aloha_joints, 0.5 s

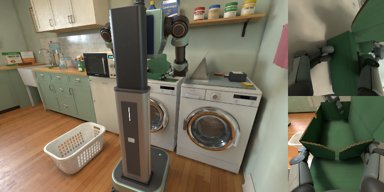R joints 26 0 63 67 -78 1, 598 -32 884, 19 89 -40, 98 -19 4, 126, tips 0 -73 145, 12 80 143, -12 76 145. L joints 34 9 59 57 -74 68, 674 154 887, 37 -70 -61, -33 -71 61, 20, tips 0 21 133, 12 -12 128, -12 -19 127. Torso joints 745. Base. Camera -799 -339 1195, 88 33 -35, 35 -94 -3
[0.587, 0.156, 1.026, 0.988, -1.287, 1.184, 0.16, 0.000, 0.021, 0.133, 0.012, -0.012, 0.128, -0.012, -0.019, 0.127, 0.447, 0.008, 1.097, 1.161, -1.368, 0.016, 1.00, 0.000, -0.073, 0.145, 0.012, 0.080, 0.143, -0.012, 0.076, 0.145, 0.745, 0.000, 0.000, 0.000]

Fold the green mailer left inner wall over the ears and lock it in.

[0.593, 0.168, 0.997, 1.055, -1.284, 1.183, 0.04, 0.000, 0.003, 0.116, 0.012, -0.010, 0.128, -0.012, -0.008, 0.128, 0.450, 0.008, 1.089, 1.160, -1.373, 0.013, 0.94, 0.000, -0.062, 0.148, 0.012, 0.069, 0.148, -0.012, 0.066, 0.148, 0.745, 0.000, 0.000, 0.000]
